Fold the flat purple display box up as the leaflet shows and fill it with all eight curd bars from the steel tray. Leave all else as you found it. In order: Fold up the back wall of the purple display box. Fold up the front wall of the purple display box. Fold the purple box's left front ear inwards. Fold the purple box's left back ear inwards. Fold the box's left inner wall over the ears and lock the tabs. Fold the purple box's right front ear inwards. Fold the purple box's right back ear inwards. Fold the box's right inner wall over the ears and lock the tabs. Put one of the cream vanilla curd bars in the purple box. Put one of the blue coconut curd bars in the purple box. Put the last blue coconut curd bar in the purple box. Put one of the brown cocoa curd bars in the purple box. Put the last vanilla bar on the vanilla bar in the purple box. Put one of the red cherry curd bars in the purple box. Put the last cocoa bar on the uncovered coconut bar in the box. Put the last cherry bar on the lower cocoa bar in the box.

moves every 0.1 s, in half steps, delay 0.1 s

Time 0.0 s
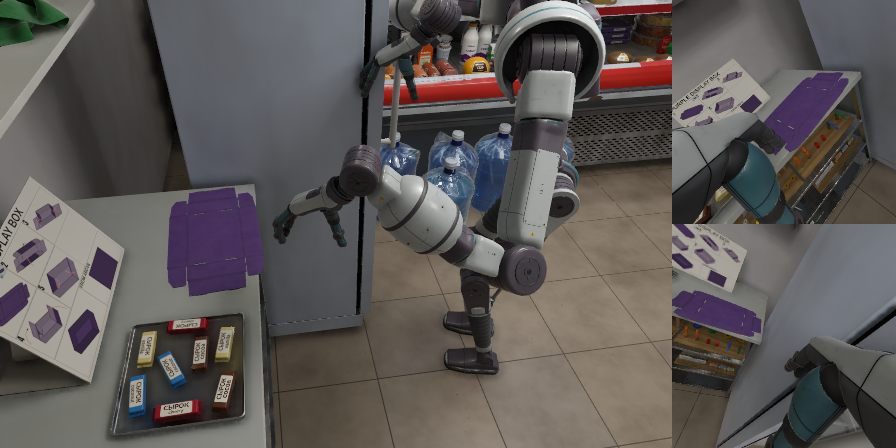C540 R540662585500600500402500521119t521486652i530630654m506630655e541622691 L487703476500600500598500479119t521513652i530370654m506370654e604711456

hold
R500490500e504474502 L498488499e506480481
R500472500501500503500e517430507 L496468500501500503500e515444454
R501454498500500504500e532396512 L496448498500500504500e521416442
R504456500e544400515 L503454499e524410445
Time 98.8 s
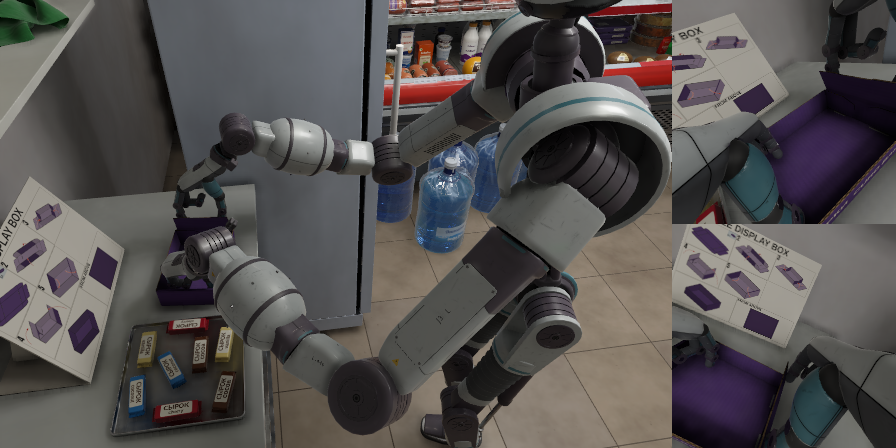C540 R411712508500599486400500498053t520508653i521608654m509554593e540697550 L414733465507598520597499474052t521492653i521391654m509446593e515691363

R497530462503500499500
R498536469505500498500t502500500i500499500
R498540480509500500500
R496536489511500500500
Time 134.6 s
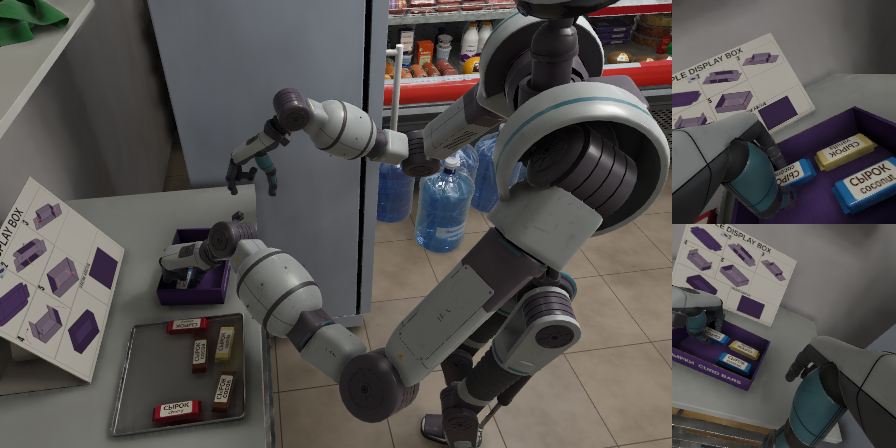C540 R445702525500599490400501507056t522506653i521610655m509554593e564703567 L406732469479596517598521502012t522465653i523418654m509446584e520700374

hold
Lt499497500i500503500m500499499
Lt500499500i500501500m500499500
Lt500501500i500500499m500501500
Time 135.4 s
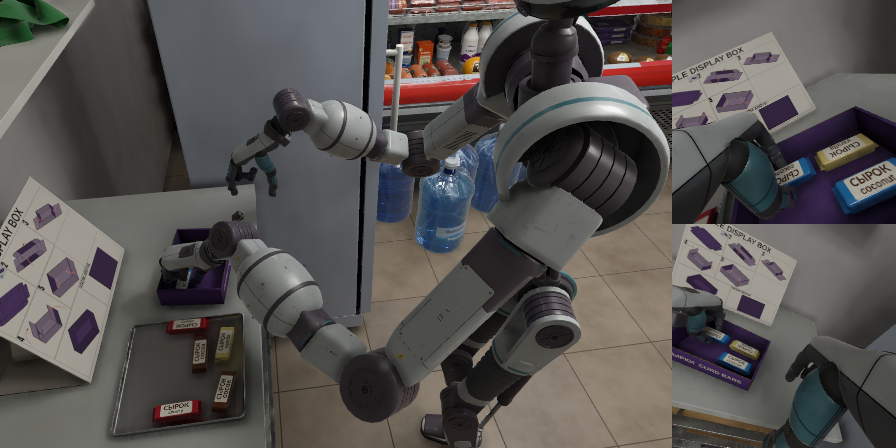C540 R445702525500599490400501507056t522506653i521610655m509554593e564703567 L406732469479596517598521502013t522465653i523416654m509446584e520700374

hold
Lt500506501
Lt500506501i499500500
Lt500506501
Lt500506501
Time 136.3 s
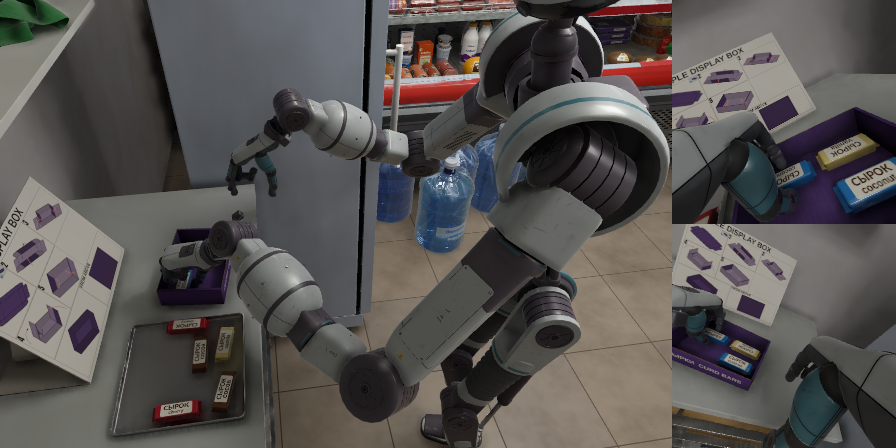C540 R445703525500599490400501507056t522506653i521610655m509554593e564703567 L407731469479596517598521502020t522471653i522414654m509446584e520700374

L512444497t500498500m500501504e489486486
L518438484499500497500m500501504e489482476
L521434466500498496500m500501504e494482465
L527446433501496492500t499499500m500500503e507482444
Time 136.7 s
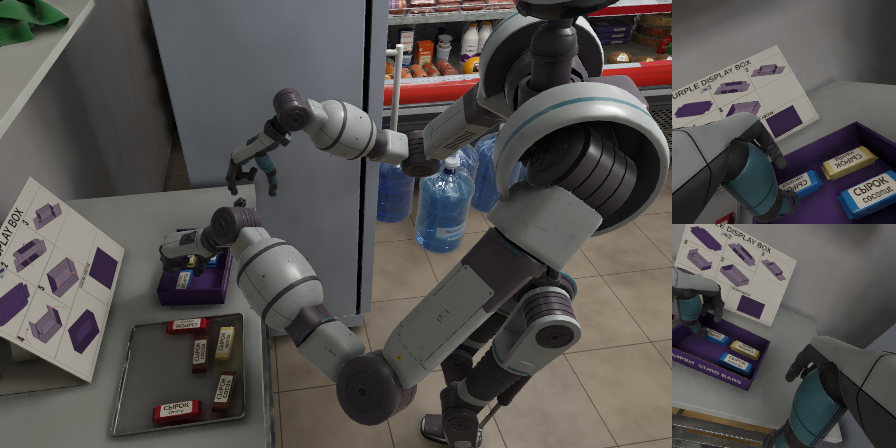C540 R445702525500599489400501507056t522506653i521610655m509554593e564703567 L409720468479596517598521502021t522472653i522413655m509447587e519698371

L533468405501496487500t499500500m500500503e520482424
L534488382502494486500m500499502e532482411
L532500376502494486500m500499502e540480408
L531512374500494485500e546478409
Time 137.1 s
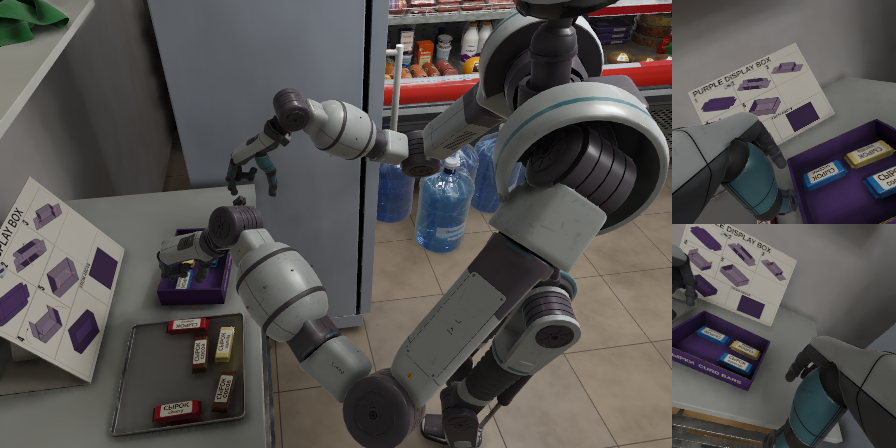C540 R444702525500599489400501507056t522506653i521610655m509554593e564703567 L416712450485597517599514506020t522471653i522413655m509448591e522694357

L529516378499494487500m500499502e547476411
L527526387501494487500m500499501e548478420
L524532399500494489500e547480431
L519532410500496491500
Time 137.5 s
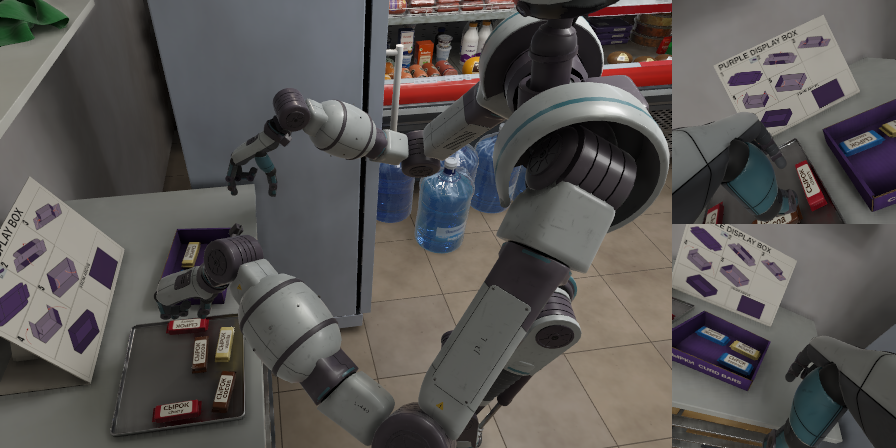C540 R445703525500599489400501507056t522506653i521610655m509554593e564703567 L422715425493598517599505510021t521471653i523413655m509446593e532690339

L518534423501496494500
L512526453
L505510483499498497500
hold
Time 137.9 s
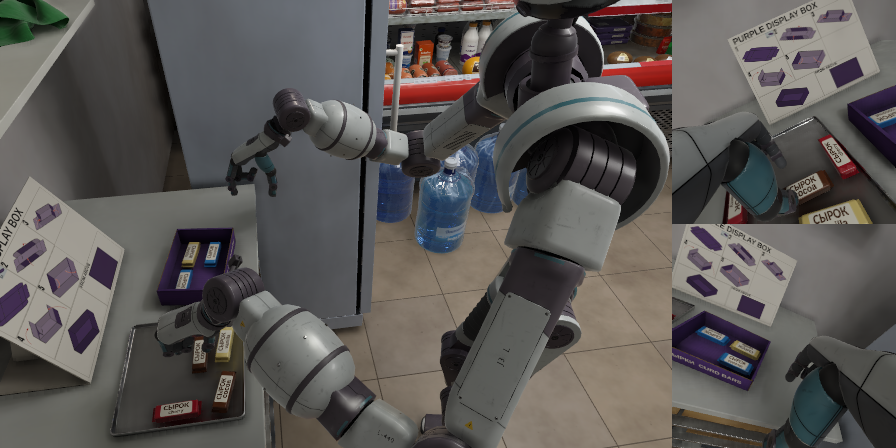C540 R445703524500599489400501507056t522506653i521610655m509554593e564703567 L426722410497598518599501513021t521471653i523413655m509446593e541687328

hold
hold
hold
L500510515
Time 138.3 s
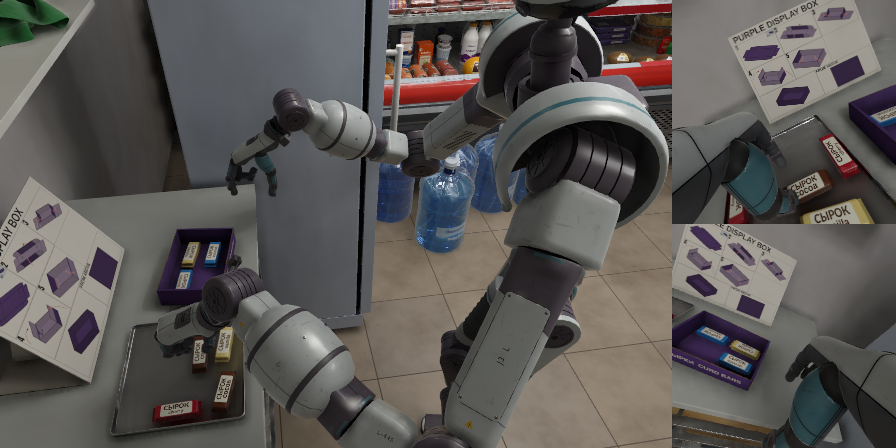C540 R444703525500599490400501507056t522506653i521610655m509554593e564703567 L426721410498599517599500513021t521471653i523413655m509446593e540686329

L501522533500502500500
L502532531
L499530517500500500500
L500528504
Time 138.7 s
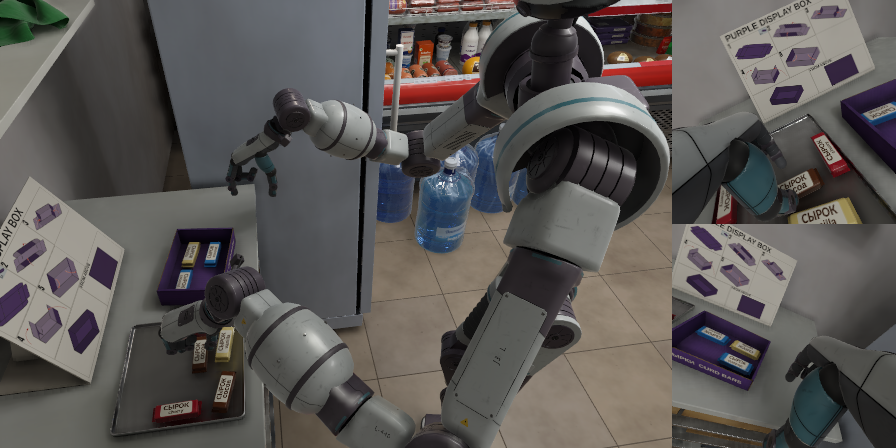C540 R445702525500599490400501507056t522506653i521610655m509554593e564703567 L426725414498599517599500512021t521471653i523413655m509446593e540689332

L500524500
L499516497
L496508500
L494502499
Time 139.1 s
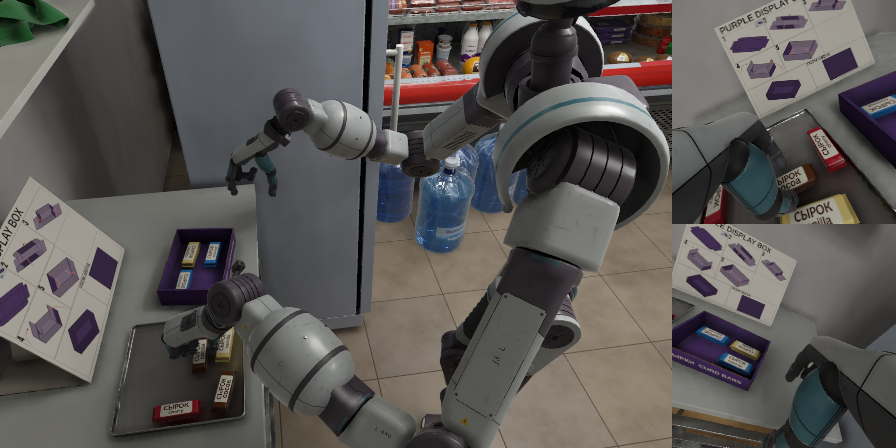C540 R445702524500599490400501507056t522506653i521610655m509554593e564703567 L426730415498598517599500513021t521471653i523413655m509446593e540691333

L494502499
hold
L498502499
L498500499
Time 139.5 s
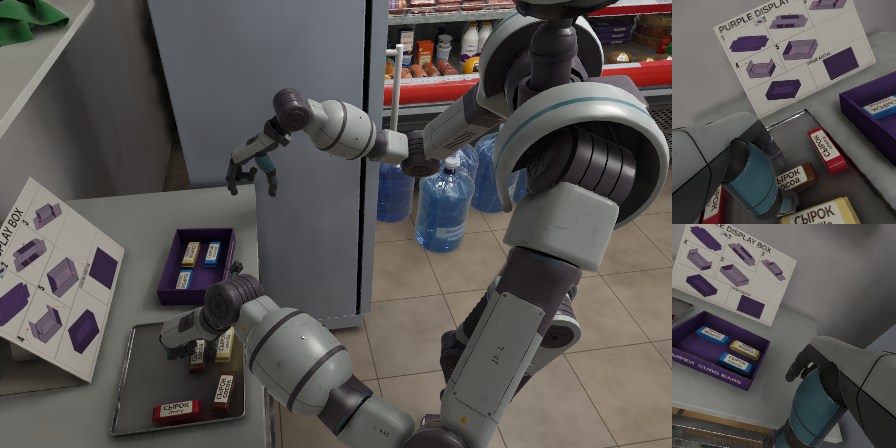C540 R444702525500599490400501507056t522506653i521610655m509554593e564703567 L425731415498598517599500513021t521471653i523413655m509446593e540691334

hold
L500500500
L502502501
L504506502500502500500
L502508501
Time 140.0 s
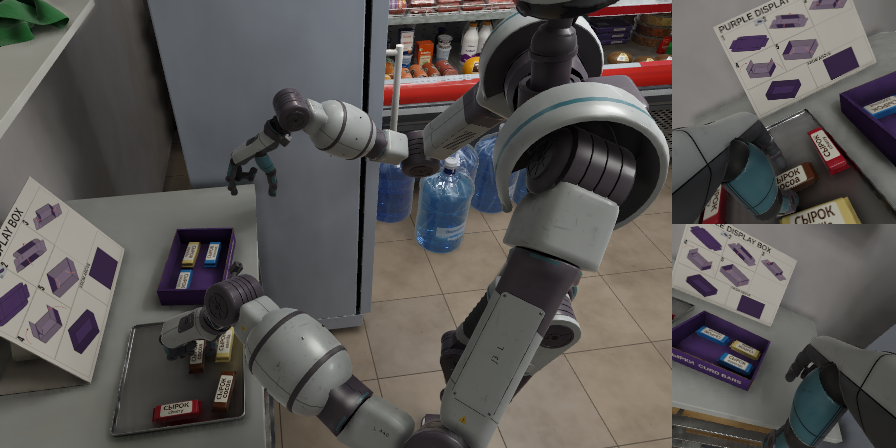C540 R444702525500599490400501507056t522506653i521610655m509554593e564703567 L425731415498598517599500513021t521471653i523413655m509446593e540691334

L502508501
L500506500
hold
hold
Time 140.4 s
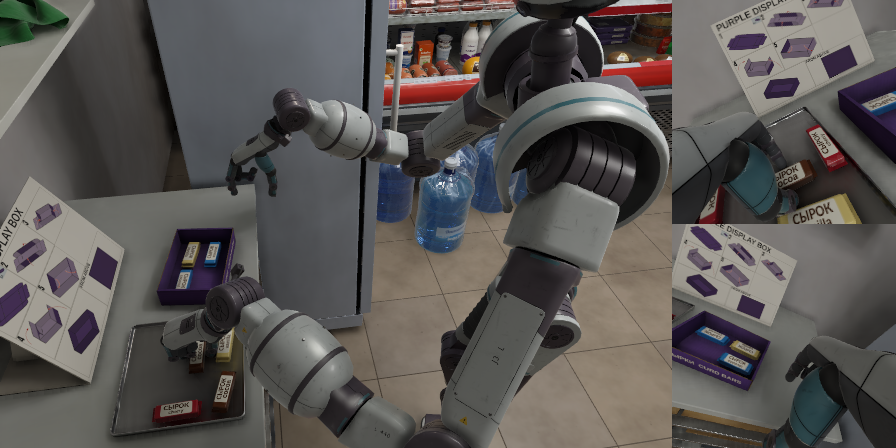C540 R444702525500599490400501507056t522506653i521610655m509554593e564703567 L425732415498598517599500512021t521471653i523413655m509446593e541691334

hold
Lt500496500i500503500
Lt500495500i500504500
Lt500495500i500504500
Lt500495500i501504500
Lt500496500i501504500
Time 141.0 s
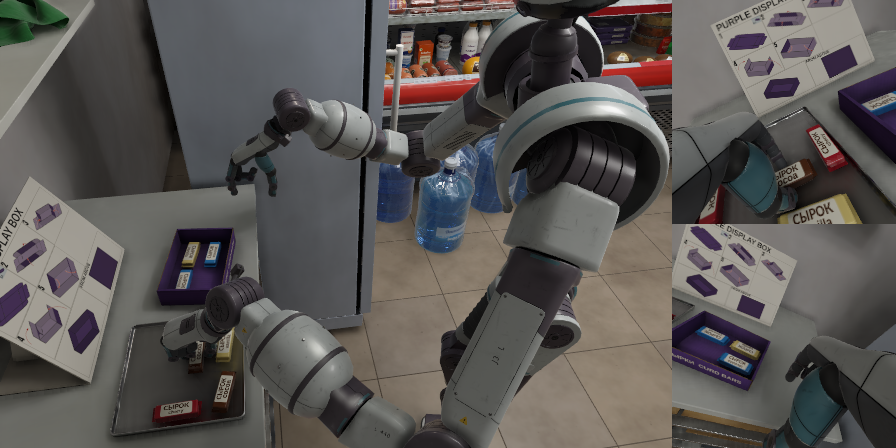C540 R444702525500599490400501507056t522506653i521610655m509554593e564703567 L425732415498598517599500512015t521467653i523416655m509446593e541691334

Lt500500499i500501500
Lt500497499i500503499m500500499
Lt500496499i500504499m500500496
Lt500495499
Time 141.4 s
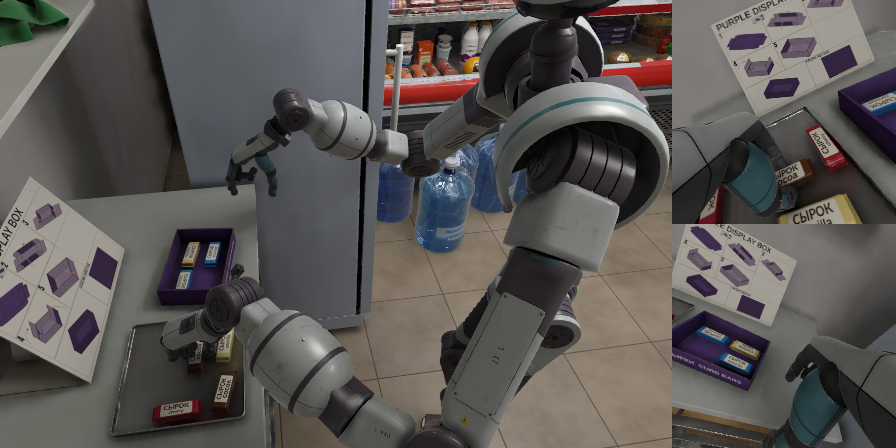C540 R444702525500599490400501507056t522506653i521610655m509554593e564703567 L425732415498598517599500512014t521466653i523418655m509446592e541691334

Lm500500496
Lm500500496
Lt501496499m500500496
Lm500500496
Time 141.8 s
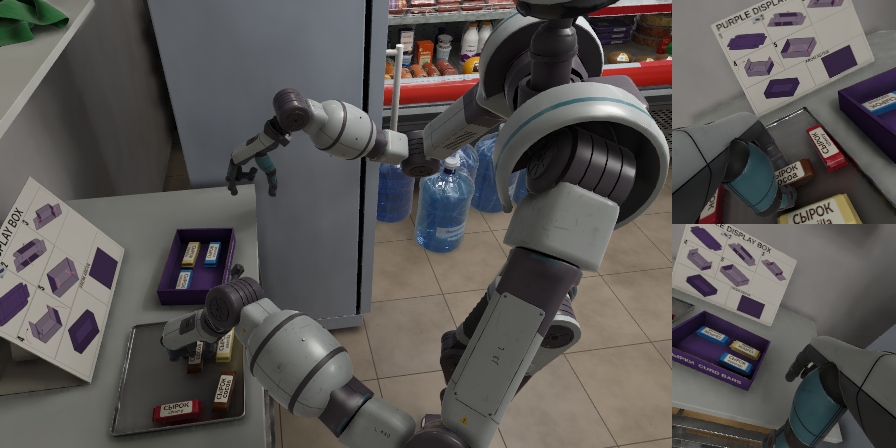C540 R444702525500599490400501507056t522506653i521610655m509554593e564703567 L425732415498598517599500512012t521465653i523418655m509446587e541691334

L500492500
L500476500
L500460500e489484491
L500454504
